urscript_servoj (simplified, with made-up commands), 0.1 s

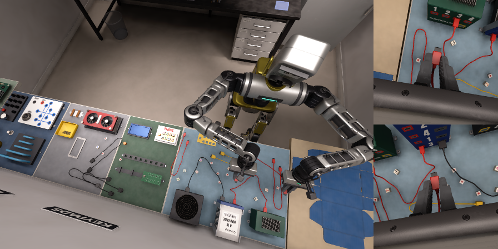R joints 103 29 -90 99 79 -86 71, 516 -85 1048, 43 0 -90, 0 -100 0, 14. L joints 101 40 -86 104 77 -87 64, 516 146 1049, 44 0 -90, 0 -100 0, 14. Torso joints 391. Base. Camera 609 -270 1935, -32 -13 -94, -24 97 -5
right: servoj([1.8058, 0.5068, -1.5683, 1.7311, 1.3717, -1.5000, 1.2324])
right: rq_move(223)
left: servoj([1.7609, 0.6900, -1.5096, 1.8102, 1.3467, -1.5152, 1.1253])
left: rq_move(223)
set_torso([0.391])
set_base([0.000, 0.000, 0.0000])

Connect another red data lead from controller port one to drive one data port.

right: servoj([1.7408, 0.4250, -1.6291, 1.5964, 1.3108, -1.4050, 1.2014])
right: rq_move(255)
left: servoj([1.6811, 0.6777, -1.5446, 1.7163, 1.2757, -1.4145, 1.0590])
left: rq_move(255)
set_torso([0.392])
set_base([0.000, 0.000, -0.0003])
